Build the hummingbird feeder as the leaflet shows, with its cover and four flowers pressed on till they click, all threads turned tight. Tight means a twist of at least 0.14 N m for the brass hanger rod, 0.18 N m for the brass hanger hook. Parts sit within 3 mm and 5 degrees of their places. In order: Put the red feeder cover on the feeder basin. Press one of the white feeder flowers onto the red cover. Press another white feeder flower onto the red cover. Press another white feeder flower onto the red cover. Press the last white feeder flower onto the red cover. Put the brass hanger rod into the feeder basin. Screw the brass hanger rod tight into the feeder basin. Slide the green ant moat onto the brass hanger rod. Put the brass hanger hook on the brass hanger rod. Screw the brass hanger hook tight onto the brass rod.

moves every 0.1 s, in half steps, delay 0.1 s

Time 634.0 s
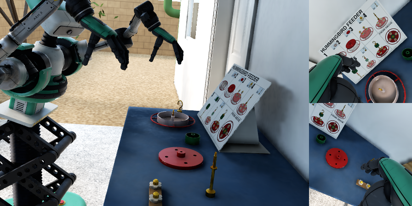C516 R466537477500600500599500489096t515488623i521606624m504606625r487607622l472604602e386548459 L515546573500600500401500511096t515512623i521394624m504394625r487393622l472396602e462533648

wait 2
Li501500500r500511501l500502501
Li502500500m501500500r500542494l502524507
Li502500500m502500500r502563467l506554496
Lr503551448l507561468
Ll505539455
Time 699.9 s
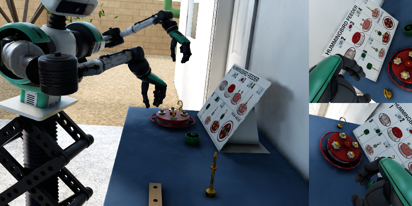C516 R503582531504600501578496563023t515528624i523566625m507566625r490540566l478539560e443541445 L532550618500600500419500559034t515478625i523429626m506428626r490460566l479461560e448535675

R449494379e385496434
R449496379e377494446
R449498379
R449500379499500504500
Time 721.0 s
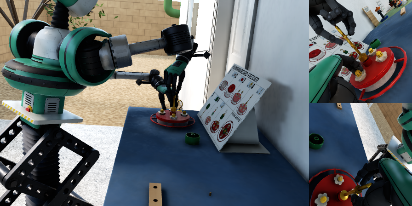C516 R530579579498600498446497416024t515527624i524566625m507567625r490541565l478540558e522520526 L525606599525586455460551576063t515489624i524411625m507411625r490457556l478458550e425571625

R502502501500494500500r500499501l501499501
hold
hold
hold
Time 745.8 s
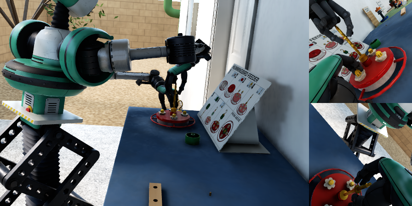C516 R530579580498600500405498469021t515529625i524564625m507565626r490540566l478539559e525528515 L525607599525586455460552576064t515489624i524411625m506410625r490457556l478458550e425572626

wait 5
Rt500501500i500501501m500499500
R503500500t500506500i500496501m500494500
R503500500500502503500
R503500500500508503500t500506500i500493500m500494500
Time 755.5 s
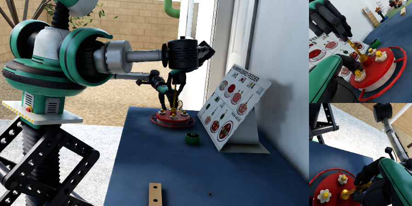C516 R530580579498600500417499555009t514535624i524558625m506561625r490540563l479539557e524529492 L525607599525586455460552576064t515489624i524411625m506410625r490457556l478458550e425572626

R502498501501610498500r500500497l500500498
R500500503501602498500r500501497l500500498
R500500503501596498500
R502500501500592500500r500501498l500501498
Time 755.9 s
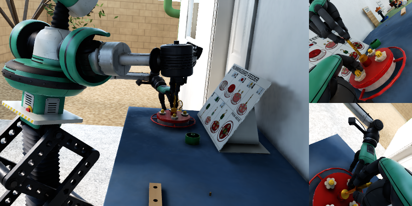C516 R530580579500600501474499597009t514535624i524558625m506561625r490540560l479539554e518532474 L525607599525586455460552576064t516489624i524411625m506410625r490457556l478458550e425572626

R502500501500592500500
R502500501498592499500 Lt500491499
R503500503498596499500r499501499l500501499
R504502501498602499500
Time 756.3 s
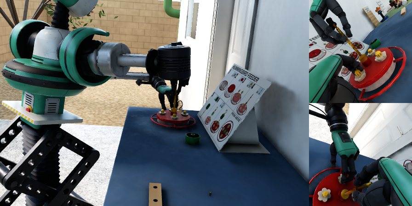C516 R530580579501600501548498588009t514535624i524558625m506561625r490541557l479540552e517532472 L525607599525586455460552576064t516489624i524411625m506410625r490457556l478458550e425572626

R504502501498610499500 Lt500491500
R504502501498616499500t503517494r500501499l500501499e527456612
R503502500498618499500e518450622
R504502498497618497500
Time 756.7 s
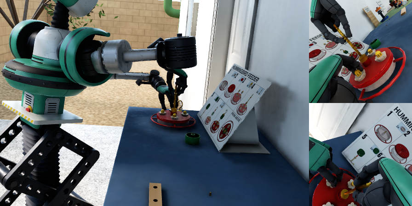C516 R530580580502600501596498527009t515535624i524558625m506560625r490542557l478541551e523525489 L525607599525586455460552576064t516489624i524411625m506410625r490457556l478458550e425572626

R504502498496618499500e495462621
R503504497497620500500e480444608
R503502497497620500500e471446597
R504502495497620500500e471462581
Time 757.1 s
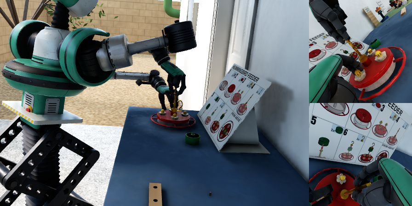C516 R530580580502600499582497443009t516534624i524558625m506559625r490542556l478542551e523516514 L525607599525586455460552576064t516489624i524411625m506410625r490457556l478458550e425572626

R501502496497606500500e477480562
R501502496497580500500e481482537
R500504497499556502500e468460536
R500502497502532501500t501519493m500494497r500501500e470458525
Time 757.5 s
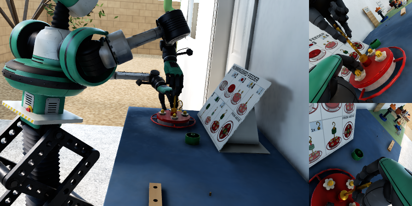C516 R530580580501600496521496402009t516534624i524557625m506559625r490542556l478542551e517509528 L525607598525586455460552576064t516489624i524410625m506410625r490457556l478458550e425572626

R500502497502512501500
hold
hold
hold
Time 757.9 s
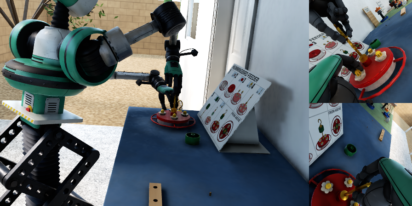C516 R530580580501600496507496400010t515534624i524557625m507559625r490543556l478542551e514504531 L525607598525586455460552576064t516489624i524410625m506410625r490457556l478458550e425571625

R500500500500500500500
hold
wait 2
R500500500500500500500
hold
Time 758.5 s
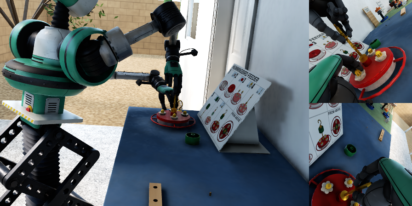C516 R530580580502600496507496400009t515534624i524557625m507559625r490543556l478542551e513504531 L525607598525586455460552576064t515489624i524411625m506410625r490457556l478458550e425571625

hold
hold
R501502498500492503500t501515495i499494498m499495498
R500504497500482506500t500506498i500498499m500498499
